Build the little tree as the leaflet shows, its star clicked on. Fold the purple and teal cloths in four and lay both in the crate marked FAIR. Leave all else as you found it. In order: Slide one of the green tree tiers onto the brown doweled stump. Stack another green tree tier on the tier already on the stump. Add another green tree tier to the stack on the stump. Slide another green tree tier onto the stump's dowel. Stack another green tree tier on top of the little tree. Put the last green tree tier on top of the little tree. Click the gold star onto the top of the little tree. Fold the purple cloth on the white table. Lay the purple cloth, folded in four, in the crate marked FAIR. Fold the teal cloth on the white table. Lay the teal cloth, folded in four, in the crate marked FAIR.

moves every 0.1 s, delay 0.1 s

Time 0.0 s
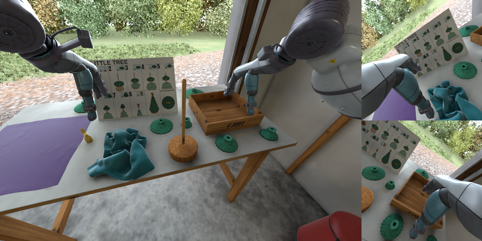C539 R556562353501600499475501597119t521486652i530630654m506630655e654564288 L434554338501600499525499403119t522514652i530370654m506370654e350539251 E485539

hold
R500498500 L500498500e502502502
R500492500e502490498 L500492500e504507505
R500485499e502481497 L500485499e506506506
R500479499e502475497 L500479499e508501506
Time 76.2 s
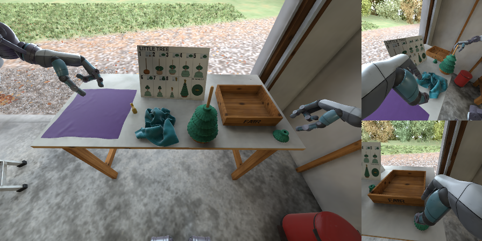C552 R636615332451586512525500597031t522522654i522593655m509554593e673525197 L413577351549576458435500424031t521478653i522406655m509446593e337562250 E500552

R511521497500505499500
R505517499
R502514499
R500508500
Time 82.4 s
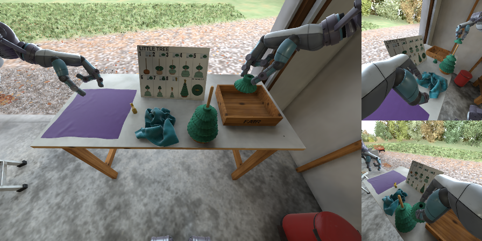C552 R555556343455586478456500590014t522533653i523580655m509556579e668541251 L413577351549576457435500424031t521478653i522406655m509446593e337562250 E500552

R478481504500494501500
R484485503500495500500
R491492501
hold
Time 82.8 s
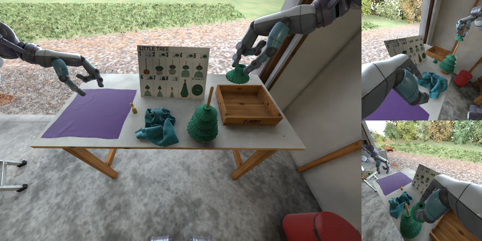C552 R550551344457587475451501587014t522533653i523580655m509556579e665542260 L413577351549576458435500424031t521478653i522406655m509446593e337562250 E500552

R500500500
hold
hold
R494500499
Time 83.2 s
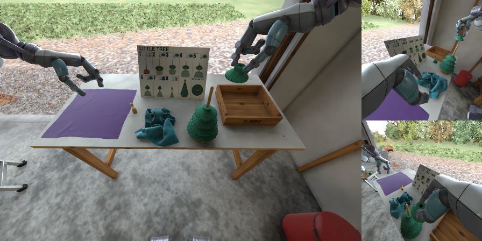C552 R550551344456586475451501587014t522533653i523580655m509556579e665542260 L413577351549576458435500424031t521478653i522406655m509446593e337562250 E500552

R486500497
R476501494
R470502493
R468502492e491498518
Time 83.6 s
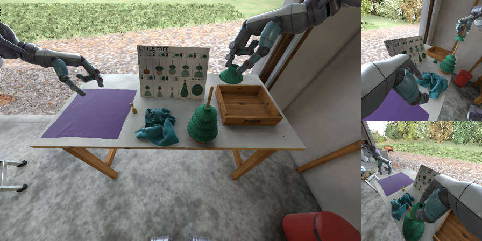C552 R541552342456586475451501587014t522533653i523580655m509556579e662543265 L413577351549576458435500424031t521478653i522406655m509446593e337562250 E500552

R469502493
R476502494
R483503496
R492503498
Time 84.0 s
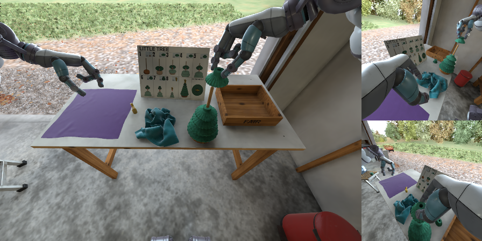C552 R531552340457587475451501587014t522533653i523580655m509556579e660543271 L413577351549576458435500424031t521478653i522406655m509446593e337562250 E500552

R497505499
R500507500
R500508500
R500509500
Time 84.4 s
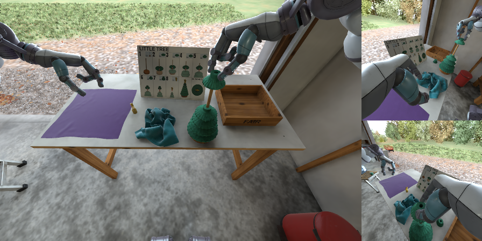C552 R530555340456587475451500587014t522533653i523580655m509556579e659544271 L413577351549576458435500424031t521478653i522406655m509446593e337562250 E500552

R500510500
R500509500
R500507500
hold
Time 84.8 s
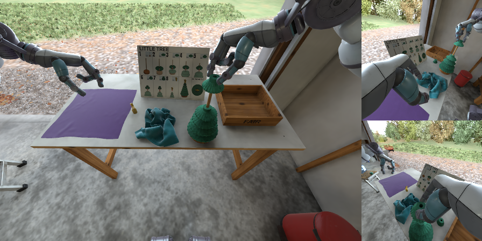C552 R530558340456586475451500587014t522533653i523580655m509556579e660545270 L413577351549576458435500424031t521478653i522406655m509446593e337562250 E500552

hold
hold
R500503500
R500508500
R500517500
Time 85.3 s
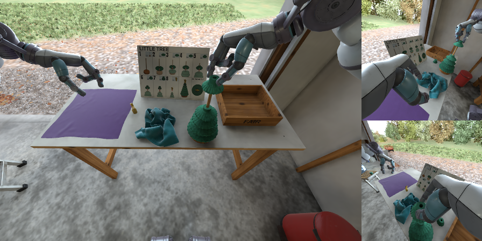C552 R530560340456587475451500587014t522533653i523580655m509556579e660545270 L413577351549576458435500424031t521478653i522406655m509446593e337562250 E500552

R500524501
R500533500
R500538500e503509492
R500536500
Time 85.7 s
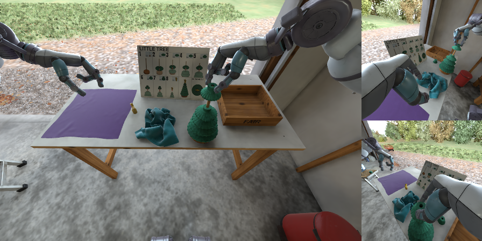C552 R530573340457586475451501587014t522533653i523580655m509556579e661549268 L413577351549576458435500424031t521478653i522406655m509446593e337562250 E500552

R500528501
R500519500
R500511500t500508498i501492498
Rt500503500i500497500
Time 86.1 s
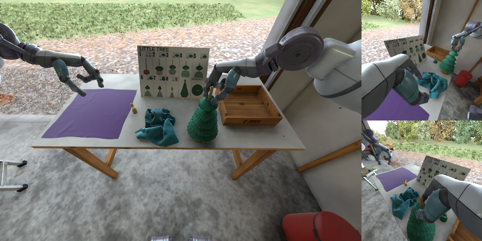C552 R530581340456586475451501587014t522533653i523580655m509556579e661552266 L413577351549576458435500424031t521478653i522406655m509446593e337562250 E500552

R500501500t500499500i500501500
hold
Rt500499500
Ri500501500
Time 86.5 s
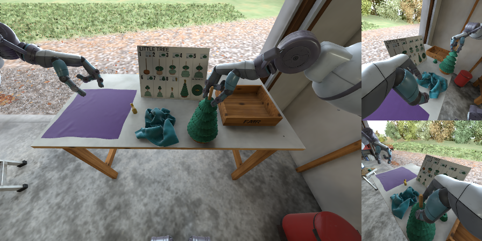C552 R530582340456587475451501587017t522531654i523582655m509556579e661552266 L413577351549576458435500424031t521478653i522406655m509446593e337562250 E500552

Rt500497500i499503500
Rt500494499i499508499m500499504
Rt500491499i499510499m500500507
Rt500493500m500500507
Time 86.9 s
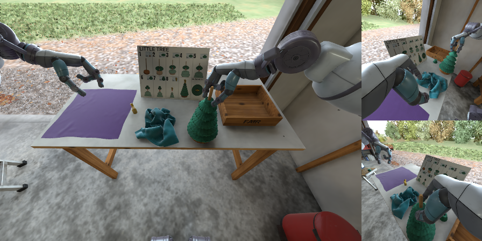C552 R530582340457587475451501587024t522527653i522587655m509555581e661552266 L413577351549576458435500424031t521478653i522406655m509446593e337562250 E500552

Rt499497500m500500507
Rm499499506
Rm499499505
hold
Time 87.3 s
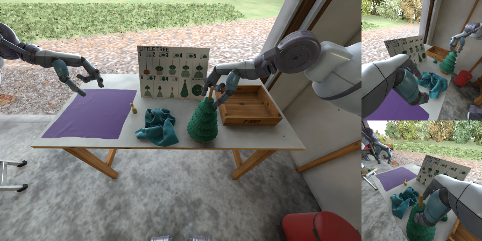C552 R530582340457587475451501587031t521522653i522593654m508554591e661552266 L413577351549576458435500424031t521478653i522406655m509446593e337562250 E500552

hold
R503495502m500500501
R506490503
R510484506
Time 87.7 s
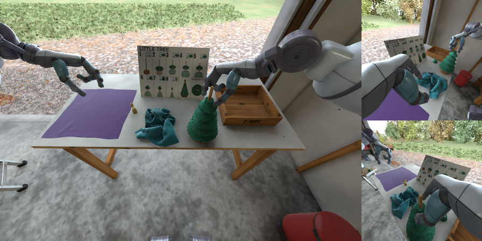C552 R531580341456587475451500587031t521522653i522593654m508554593e661551266 L413577351549576458435500424031t521478653i522406655m509446593e337562250 E500552

R514481508
R520479512
R525480516500501500500
R526490520500502500500
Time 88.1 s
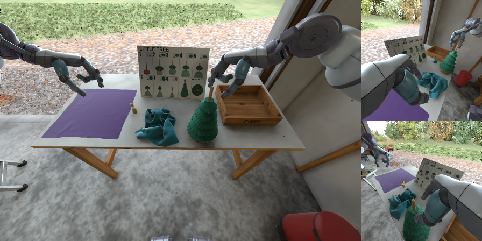C552 R540571346456586476452500588031t521522653i522593654m508554593e662549264 L413577351549576458435500424031t521478653i522406655m509446593e337562250 E500552

R523501523500503500500e502497497
R518517525500504500500e501503498
R514527527500506500500e498506502
R509538528500507500500e498511502
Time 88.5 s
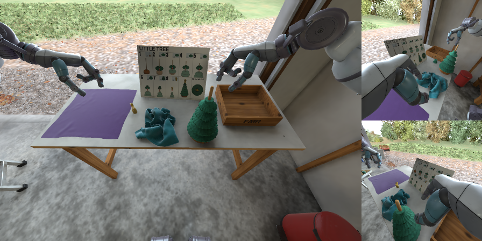C552 R547578356455586478458501591031t521522653i522593654m508554593e663549264 L413577351549576458435500424031t521478653i522406655m509446593e337562250 E500552

R506544528500508500500e496513505
R504548528500508500500e494514508
R503548528501508500500
R503547527501508500500
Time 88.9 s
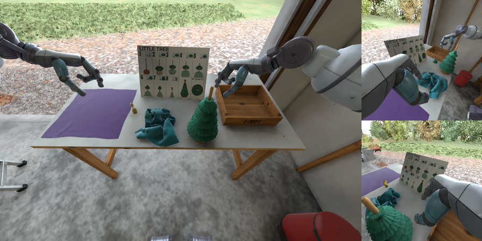C552 R549595366453586482466501594031t521522653i522593654m508554593e660555266 L413577351549576458435500424031t521478653i522406655m509446593e337562250 E500552

R503545525501507500500
R503544521500506500500
R502541517500505500500
R501535511501504500500
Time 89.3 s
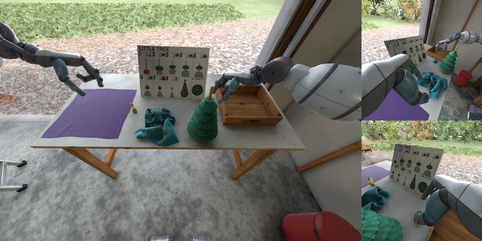C552 R550614376451586486474501597031t521522653i522593654m508554593e657562270 L413577351549576458435500424031t521478653i522406655m509446593e337562250 E500552

R501528506e497508501
R500521503e498504501
R500515501
hold
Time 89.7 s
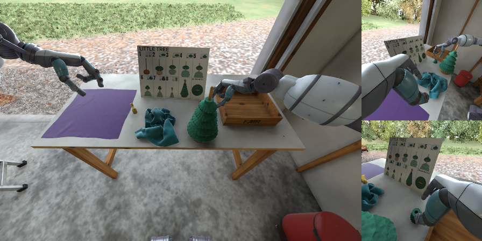C552 R550622377451586487475500597031t521522653i522593654m508554593e656565270 L413577351549576458435500424031t521478653i522406655m509446593e337562250 E500552

R500503500
R500500500
hold
hold
R499504498
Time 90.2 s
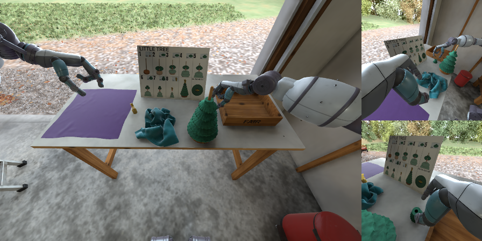C552 R550623377451586487475500597031t521522653i522593654m508554593e656566270 L413577351549576458435500424031t521478653i522406655m509446593e337562250 E500552

R496509496
R494514494
R493516494
R494516495
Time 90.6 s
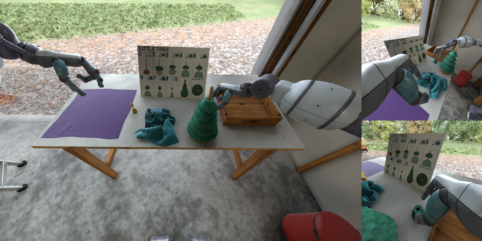C552 R548628375451586487475500597031t521522653i522593654m508554593e656567270 L413577351549576458435500424031t521478653i522406655m509446593e337562250 E500552

R494514497
R495510498
R496508499
hold
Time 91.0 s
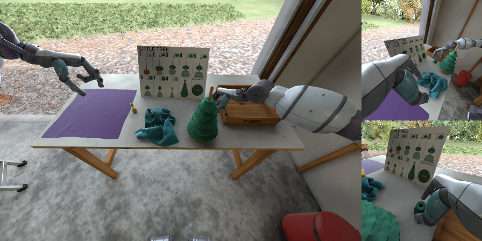C552 R546632374451586487475500597031t521522653i522593654m508554593e655570270 L413577351549576458435500424031t521478653i522406655m509446593e337562250 E500552

hold
hold
Rt500503500i500498500
Rt500507500i500494500
Rt500509500i501491500
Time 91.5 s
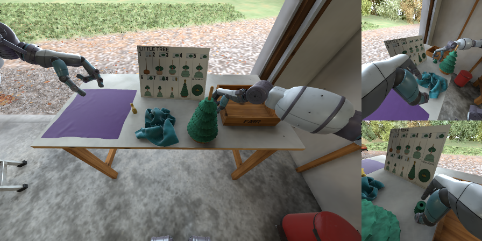C552 R546632374451586487475500597025t521527653i522590654m508554593e655570270 L413577351549576458435500424031t521478653i522406655m509446593e337562250 E500552

Rt500510500i501489500
Rt500510500i501489500
Rt500506500i501494500
Rt500500499i500499499m500500499
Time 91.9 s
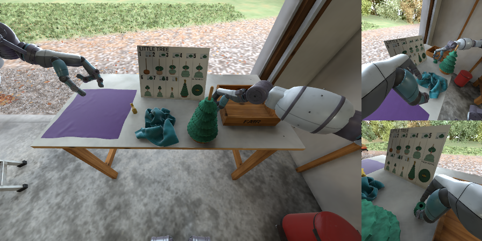C552 R546632374451586487475500597014t521533654i523582655m508554593e655570270 L413577351549576458435500424031t521478653i522406655m509446593e337562250 E500552

Rt501503498i501496498m500500497
Rt501506498i501493498m500499496
Rm500500496
R500498500t501508499i501493499m500500496
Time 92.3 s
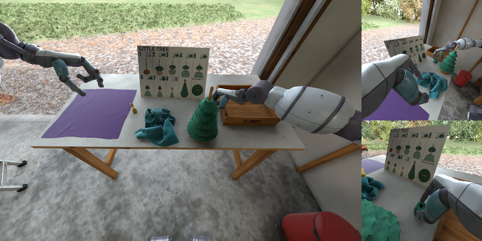C552 R546632374451586487475500597014t521533652i523581654m508554589e655570270 L413577351549576458435500424031t521478653i522406655m509446593e337562250 E500552

R500494500m501500496
R500489500i501492499m500500496
R500486500t501508498i501491498m500500496
R500485500
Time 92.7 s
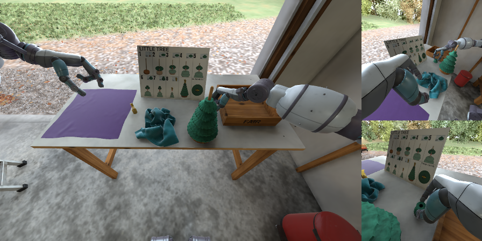C552 R546628374451586488475500597013t521534653i523581655m509554583e655569270 L413577351549576458435500424031t521478653i522406655m509446593e337562250 E500552

R500487500t501509499m500500496
R500491500
hold
Rt502509498m500502499
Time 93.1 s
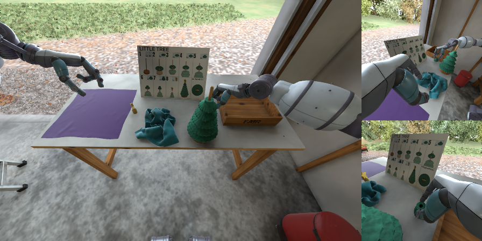C552 R546625374451586487475500597014t521534653i523581655m509554580e656568270 L413577351549576458435500424031t521478653i522406655m509446593e337562250 E500552

hold
hold
R500493497
R501486494500499500500e504490498
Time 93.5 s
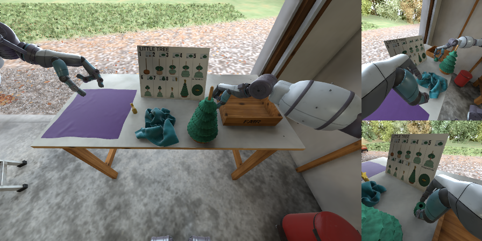C552 R546624374451586487475500597014t522534653i523581655m509556579e656567270 L413577351549576458435500424031t521478653i522406655m509446593e337562250 E500552

R501477491500498500500
R501473489500497500500
R500466485500496500500
R500461483500496500500
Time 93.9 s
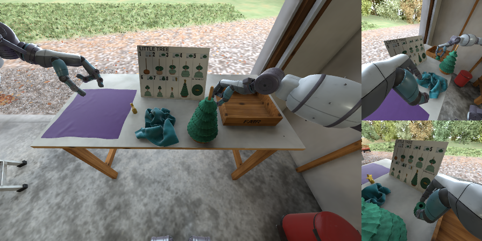C552 R546613369452586486472500596014t522534653i523581655m509556579e658562268 L413577351549576458435500424031t521478653i522406655m509446593e337562250 E500552

R500456482499495500500
R500454481499495500500
R501453481500495500500e507480493
R501453480500495500500
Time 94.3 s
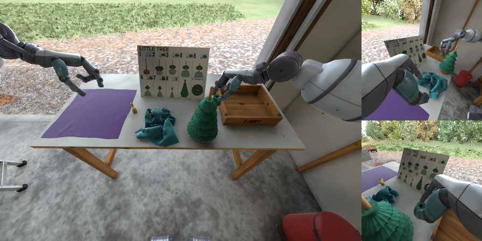C552 R546595362453586483466500594014t522534653i523581655m509556579e661555264 L413577351549576458435500424031t521478653i522406655m509446593e337562250 E500552

R500452480499494500500
R500452480499494500500
R500453481499495500500
R501454481500495500500
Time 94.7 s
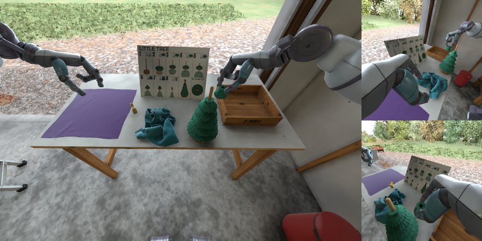C552 R546573353454587479459500591014t522534653i523581655m509556579e663549262 L413577351549576458435500424031t521478653i522406655m509446593e337562250 E500552

R501455481500495500500e503485496
R500458482499495500500e501485500
R500462485499496500500e501486500
R500470487499496500500e499492503
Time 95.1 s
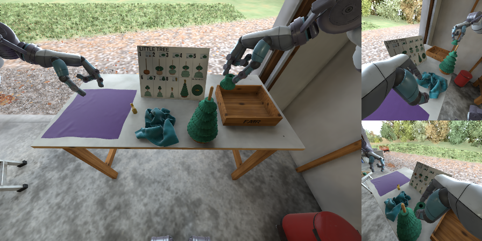C552 R547559347456587477454500589014t522534653i523581655m509556579e664544261 L413577351549576457435500424031t521478653i522406655m509446593e337562250 E500552

R500475491500497500500e501494500
R500483492
R500489496500499500500
hold
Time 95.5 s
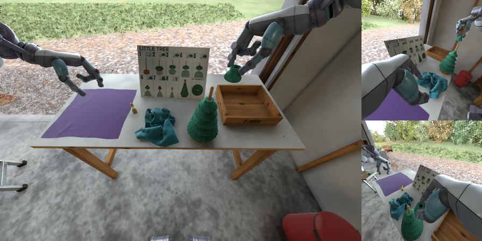C552 R547551343456587476452500588014t522534653i523581655m509556579e664542261 L413577351549576458435500424031t521478653i522406655m509446593e337562250 E500552

hold
R500500501
hold
R496500499
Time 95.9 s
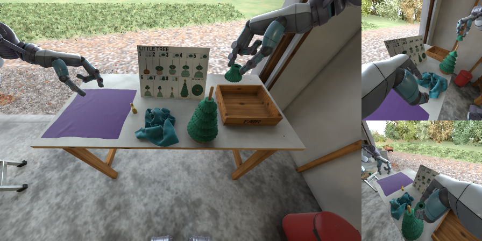C552 R547551343456587475452500587014t522534653i523581655m509556579e664542261 L413577351549576458435500424031t521478653i522406655m509446593e337562250 E500552

R489500497
R480501496
R471502495
R468503494
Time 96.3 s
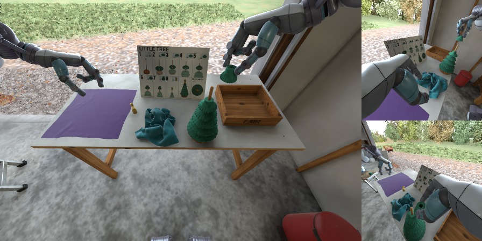C552 R538551342456587475451500587014t522534653i523581655m509556579e662542266 L413577351549576458435500424031t521478653i522406655m509446593e337562250 E500552

R471503494
R480503496
R490504497
R497505499
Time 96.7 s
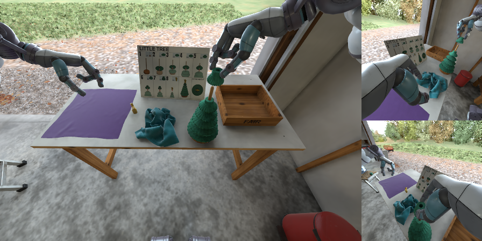C552 R531553340457587475451500587014t522534653i523581655m509556579e659543272 L413577351549576458435500424031t521478653i522406655m509446593e337562250 E500552

R500507500500500501500
R500509500e502500496
R500511500
R500509500
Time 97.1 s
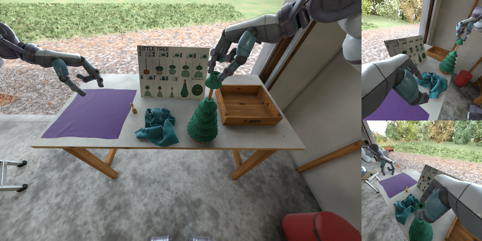C552 R531557340456586475451500587014t522534653i523581655m509556579e660544270 L413577351549576458435500424031t521478653i522406655m509446593e337562250 E500552

R500508500
R500505500
hold
hold
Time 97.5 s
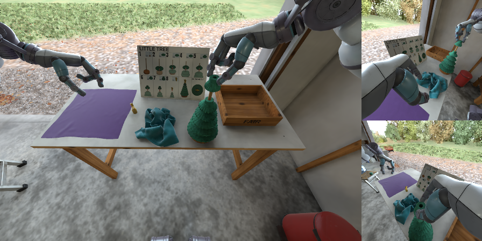C552 R531559340456586475451500587014t522534653i523581655m509556579e660545270 L413577351549576458435500424031t521478653i522406655m509446593e337562250 E500552

hold
R500504500
R500508500
R500516500
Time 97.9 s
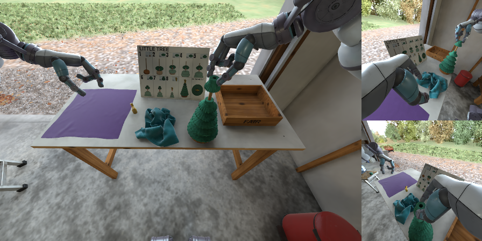C552 R531561340456586475451500587014t522534653i523581655m509556579e660545270 L413577351549576458435500424031t521478653i522406655m509446593e337562250 E500552

R500521501
R500524501
R500522500
R500517500
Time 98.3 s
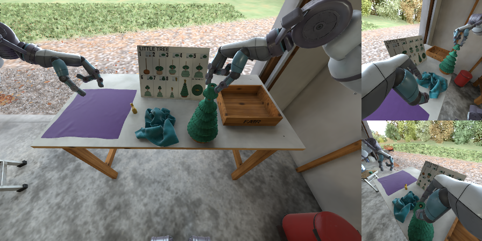C552 R531570340456586475451500587015t522534653i523581655m509556579e661548268 L413577351549576458435500424031t521478653i522406655m509446593e337562250 E500552

R500511500t501507499i501494499
Rt500502500i500498500
Rt500499500i500501500
hold
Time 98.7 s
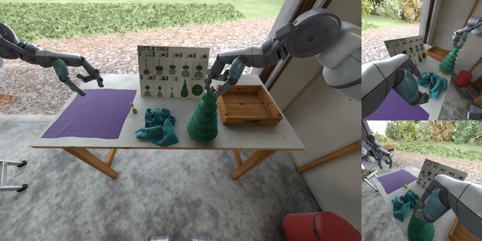C552 R531572340456586475451500587016t522533654i523582655m509556579e661549267 L413577351549576458435500424031t521478653i522406655m509446593e337562250 E500552

Rt500499500
Ri500501500
Rt500497500i499503500
Rt500494500i499507500m500499504
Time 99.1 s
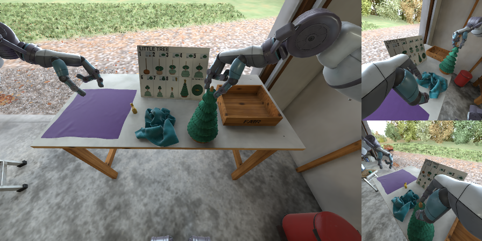C552 R531571340456586475451500587020t522530654i523585655m509556579e661549267 L413577351549576458435500424031t521478653i522406655m509446593e337562250 E500552

Rt500491500i499509500m500500507
Rt500494500m500500507
Rm500500507
Rm500499506
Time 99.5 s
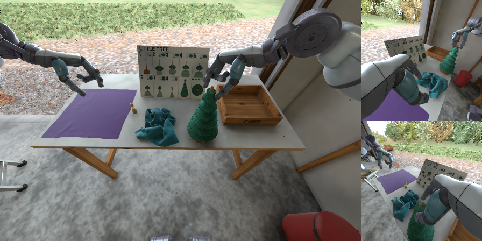C552 R531571340456586475451500587030t522523654i522593655m509555587e661549267 L413577351549576458435500424031t521478653i522406655m509446593e337562250 E500552

Rm500499505
hold
hold
Rm500500501
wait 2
Lt500501500i500498500m500500501
Lt500508502i501489502m499499514
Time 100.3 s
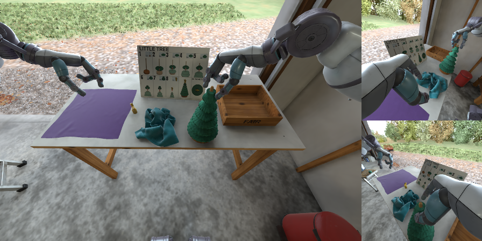C552 R531571340456586475451500587030t522523654i522593655m509554593e661549267 L413577351549576458435500424033t521478653i522405655m509446594e337562250 E500552

Lt500521502i503478502m498488538
Lt500526500i506471499m497453555
Lt500526497i507478497m498429543
Li505488497m499440519
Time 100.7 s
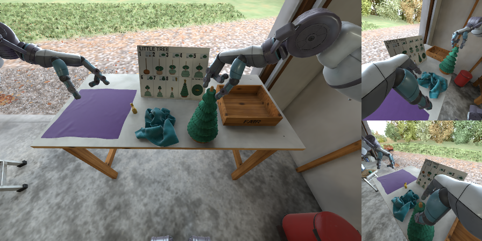C552 R531571340456586475451500587030t522523654i522593655m509554593e661549267 L413577351549576458435500424107t521509653i529374655m506388655e337562250 E500552

hold
Li501496499m500490499
hold
hold
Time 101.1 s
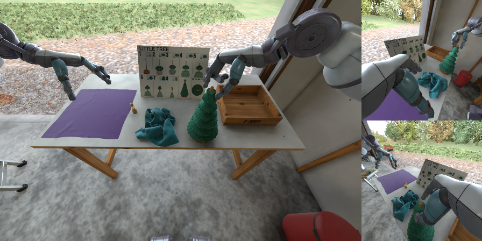C552 R531571340456586475451500587030t522523654i522593655m509554593e661549267 L413577351549576458435500424119t521513652i530372654m505370655e337562250 E500552

hold
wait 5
R502496502 L502504505502501502500t500494501i500502500m500501500
R505490503 L505509510505502504500t500491501i500505501m500505500
R510484506 L508514516507504506500t500489501i500507500m500508500
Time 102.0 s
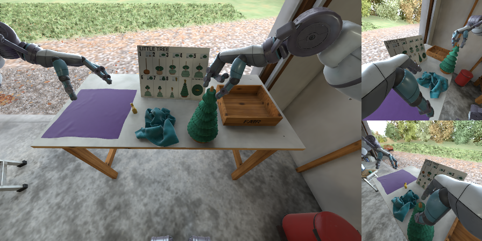C552 R532569341456586475451500587030t522523654i522593655m509554593e661549268 L414579354545580460433500425109t522506653i530379656m505373654e338563252 E500552

R515481508e503490496 L509517520509505508500t500489500i500506499m500510500
R522478511 L512521524511506510500t500489500i500505498m500510500
R528478513 L513525527513506511500t500489500i500506499m500511500
R534483513 L515527529514507512500t500490500i500508500m500511500
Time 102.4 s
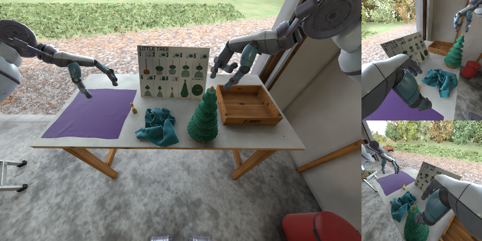C552 R541560345456586476451500587030t522523654i522593655m509554593e662545265 L418589364531590470427502431085t522492653i530387654m506387654e343567261 E500552

R540490512 L515527530515507512500t500489500i500509500m500511500
R545500510 L515528530515507513500t500489500i500510500m500510500
R548507507 L514528529514507513500t500490500i500510500m500510500
R549513503e511496470 L514528527513507512500t500491500i500511500m500511500
